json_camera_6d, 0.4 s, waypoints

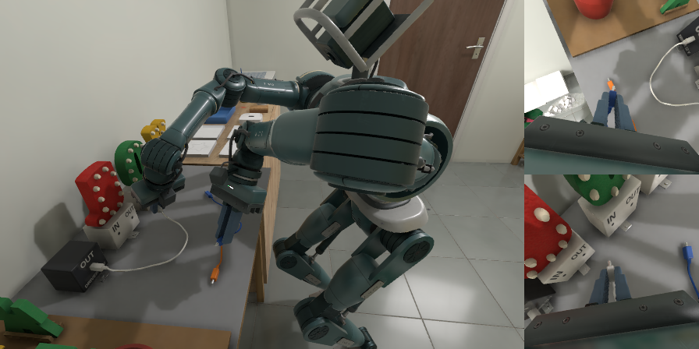R -273 83 674, -34 57 75, 67 -41 62, 12. L -78 127 537, -30 94 15, -73 -33 60, 12. Base. Camera 481, -4 -85 -52
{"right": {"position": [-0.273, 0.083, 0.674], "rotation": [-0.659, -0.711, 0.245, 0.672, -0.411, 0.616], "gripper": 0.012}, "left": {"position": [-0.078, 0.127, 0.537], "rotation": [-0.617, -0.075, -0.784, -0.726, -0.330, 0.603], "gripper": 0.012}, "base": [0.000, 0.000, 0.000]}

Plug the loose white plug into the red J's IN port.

{"right": {"position": [-0.293, 0.114, 0.641], "rotation": [-0.809, -0.586, 0.053, 0.408, -0.494, 0.767], "gripper": 0.000}, "left": {"position": [-0.078, 0.126, 0.537], "rotation": [-0.617, -0.075, -0.784, -0.726, -0.330, 0.603], "gripper": 0.000}, "base": [0.000, 0.000, 0.000]}
